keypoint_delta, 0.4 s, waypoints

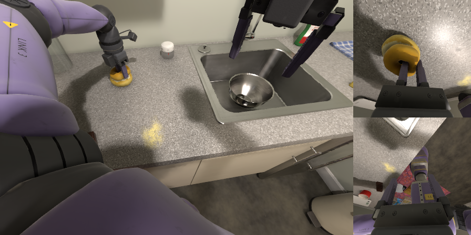R 124 112 186, 0 100 0, 81 0 -59, 68. L -205 331 441, 0 100 0, 81 0 -58, 16. Camera 381, 0 82 58, 100 0 0

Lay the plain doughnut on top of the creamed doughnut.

R500500500 L498502502506500497495500505
